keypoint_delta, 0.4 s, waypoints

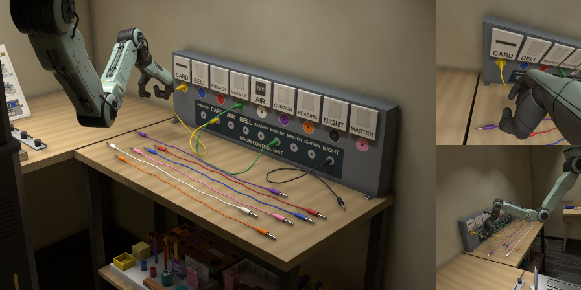R -228 675 1995, -24 95 20, 93 17 32, 12, tips 22 34 129, 24 79 130, 7 52 89, -13 48 80. Camera 1620, 0 39 92, 100 0 0

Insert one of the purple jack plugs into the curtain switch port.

R478596476516508480508497511t500500500i500500500m500500500r500500500
